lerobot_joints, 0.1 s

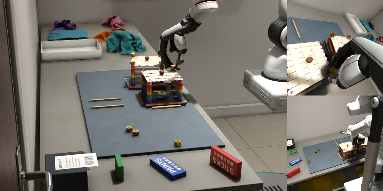R joints -1 -7 135 -61 46 77, 498 -87 139, -1 0 -100, 61 -79 -1, 25, tips 21 43 177, 33 90 178, 9 90 177, -14 57 93, -30 56 84. Torso joints 482. Base. Camera 981 1706 711, -18 -92 -36, -98 20 0
{"j1.pos": -0.8, "j2.pos": -6.5, "j3.pos": 135.2, "j4.pos": -61.3, "j5.pos": 45.5, "j6.pos": 77.5, "grip.pos": 19, "thumb_x.pos": 21.1, "thumb_y.pos": 43.2, "thumb_z.pos": 176.7, "index_x.pos": 33.2, "index_y.pos": 89.8, "index_z.pos": 178.1, "middle_x.pos": 9.0, "middle_y.pos": 89.9, "middle_z.pos": 177.4, "ring_x.pos": -14.0, "ring_y.pos": 56.7, "ring_z.pos": 92.6, "little_x.pos": -30.3, "little_y.pos": 55.9, "little_z.pos": 84.0, "t1.pos": 481.6, "forward.pos": 0.0, "left.pos": 0.0, "turn_left.pos": 0.0}

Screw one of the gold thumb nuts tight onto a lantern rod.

{"j1.pos": 4.3, "j2.pos": -10.4, "j3.pos": 139.1, "j4.pos": -54.7, "j5.pos": 31.1, "j6.pos": 63.9, "grip.pos": 18, "thumb_x.pos": 20.9, "thumb_y.pos": 43.2, "thumb_z.pos": 176.3, "index_x.pos": 33.2, "index_y.pos": 89.9, "index_z.pos": 178.1, "middle_x.pos": 9.0, "middle_y.pos": 89.6, "middle_z.pos": 177.4, "ring_x.pos": -13.9, "ring_y.pos": 57.2, "ring_z.pos": 93.8, "little_x.pos": -30.2, "little_y.pos": 55.8, "little_z.pos": 84.6, "t1.pos": 481.6, "forward.pos": 0.0, "left.pos": 0.0, "turn_left.pos": 0.0}
